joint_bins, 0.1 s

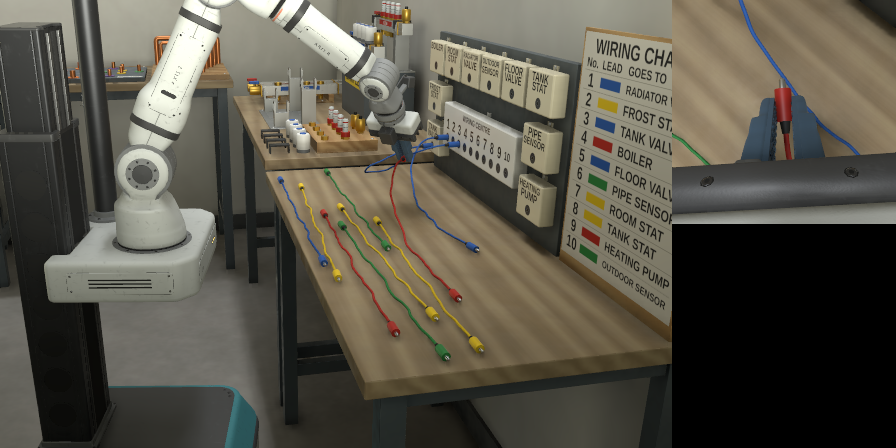R joints -5 19 108 45 39 -84, 611 145 122, 31 47 -82, 83 -55 0, 12. Torso joints 333. Base. Camera 417 -1463 526, 2 94 -33, 100 -2 0

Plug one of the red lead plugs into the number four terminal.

124 128 126 120 120 151 0 128 128 128 128
